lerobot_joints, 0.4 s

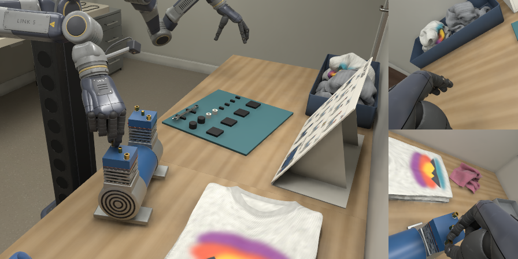R joints 94 96 -88 108 66 -67 57, 427 -469 990, 0 0 -100, 80 -59 0, 0, tips 13 37 124, 17 55 125, 7 45 63, -10 43 56, -22 42 51. L joints 92 47 -51 116 50 -98 5, 374 447 975, 0 0 -100, -97 -26 0, 96, tips 15 12 123, 21 -106 124, 4 -106 125, -13 -107 122, -28 -104 102. Torso joints 552. Base. Camera 857 -1070 1425, -33 81 -49, 91 40 5
{"right_j1.pos": 94.1, "right_j2.pos": 95.6, "right_j3.pos": -88.4, "right_j4.pos": 108.1, "right_j5.pos": 65.7, "right_j6.pos": -67.1, "right_j7.pos": 56.9, "right_grip.pos": 0, "right_thumb_x.pos": 12.7, "right_thumb_y.pos": 36.8, "right_thumb_z.pos": 123.8, "right_index_x.pos": 16.6, "right_index_y.pos": 55.2, "right_index_z.pos": 125.3, "right_middle_x.pos": 6.5, "right_middle_y.pos": 45.2, "right_middle_z.pos": 63.0, "right_ring_x.pos": -9.9, "right_ring_y.pos": 43.1, "right_ring_z.pos": 55.9, "right_little_x.pos": -21.7, "right_little_y.pos": 41.7, "right_little_z.pos": 51.1, "left_j1.pos": 92.4, "left_j2.pos": 47.3, "left_j3.pos": -50.9, "left_j4.pos": 115.8, "left_j5.pos": 50.0, "left_j6.pos": -98.5, "left_j7.pos": 5.2, "left_grip.pos": 100, "left_thumb_x.pos": 15.1, "left_thumb_y.pos": 12.0, "left_thumb_z.pos": 123.1, "left_index_x.pos": 21.1, "left_index_y.pos": -105.7, "left_index_z.pos": 124.2, "left_middle_x.pos": 4.0, "left_middle_y.pos": -106.2, "left_middle_z.pos": 125.3, "left_ring_x.pos": -12.5, "left_ring_y.pos": -106.9, "left_ring_z.pos": 121.5, "left_little_x.pos": -28.1, "left_little_y.pos": -104.4, "left_little_z.pos": 102.2, "t1.pos": 552.2, "forward.pos": 0.0, "left.pos": 0.0, "turn_left.pos": 0.0}

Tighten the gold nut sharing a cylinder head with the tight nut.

{"right_j1.pos": 85.9, "right_j2.pos": 98.4, "right_j3.pos": -90.4, "right_j4.pos": 107.4, "right_j5.pos": 61.2, "right_j6.pos": -81.5, "right_j7.pos": 83.3, "right_grip.pos": 0, "right_thumb_x.pos": 23.7, "right_thumb_y.pos": 64.8, "right_thumb_z.pos": 110.8, "right_index_x.pos": 21.1, "right_index_y.pos": 29.7, "right_index_z.pos": 112.4, "right_middle_x.pos": 6.5, "right_middle_y.pos": 45.3, "right_middle_z.pos": 63.0, "right_ring_x.pos": -10.1, "right_ring_y.pos": 43.4, "right_ring_z.pos": 55.7, "right_little_x.pos": -21.0, "right_little_y.pos": 40.8, "right_little_z.pos": 51.8, "left_j1.pos": 92.4, "left_j2.pos": 47.3, "left_j3.pos": -50.8, "left_j4.pos": 115.9, "left_j5.pos": 50.1, "left_j6.pos": -98.5, "left_j7.pos": 5.2, "left_grip.pos": 100, "left_thumb_x.pos": 15.1, "left_thumb_y.pos": 12.0, "left_thumb_z.pos": 123.1, "left_index_x.pos": 21.1, "left_index_y.pos": -105.7, "left_index_z.pos": 124.2, "left_middle_x.pos": 4.0, "left_middle_y.pos": -106.2, "left_middle_z.pos": 125.3, "left_ring_x.pos": -12.5, "left_ring_y.pos": -106.9, "left_ring_z.pos": 121.5, "left_little_x.pos": -28.1, "left_little_y.pos": -104.4, "left_little_z.pos": 102.2, "t1.pos": 552.0, "forward.pos": -0.1, "left.pos": 0.1, "turn_left.pos": 0.0}
